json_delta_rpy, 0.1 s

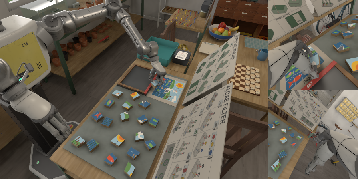R 486 -177 342, 0 0 -100, 100 0 0, 104, tips 9 -10 133, 25 112 135, 7 113 135, -11 113 131. L 627 459 75, -7 -25 -97, -97 26 0, 20, tips 16 -25 122, 18 -75 123, 7 -48 68, -11 -47 60. Base. Camera 874 -339 835, -32 63 -70, 89 46 1

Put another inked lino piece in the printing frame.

{"right": {"position": {"x": -0.3, "y": 0.4, "z": 0.2}}, "left": {"position": {"x": -4.2, "y": 5.7, "z": 0.0}, "rotation": {"roll": -0.3, "pitch": -0.2, "yaw": -3.7}, "grip": 0.05}}
